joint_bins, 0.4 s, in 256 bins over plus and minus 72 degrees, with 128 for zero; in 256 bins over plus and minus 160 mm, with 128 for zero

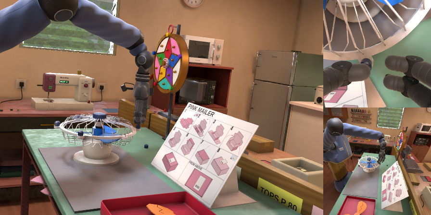R joints 126 16 -123 85 -72 36 78, 851 -62 1020, 0 0 -100, 22 98 0, 18, tips 0 -21 157, 15 20 160, -15 20 160. Torso joints 532. Base. Camera 639 -1498 1333, 20 97 -16, 98 -19 10

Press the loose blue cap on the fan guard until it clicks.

126 128 128 129 129 126 129 32 128 129 129 128 128 128 128 128 128 128 128 128 128
